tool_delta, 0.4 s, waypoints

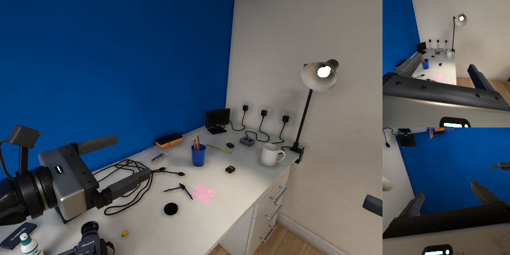R 301 192 214, -56 7 83, -81 16 -56, 110. L -127 201 297, 67 7 74, 71 21 -67, 110. Base. Head -7 25. Camera 595, 0 42 91, 100 0 0

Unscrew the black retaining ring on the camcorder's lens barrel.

L500499499 B522501542
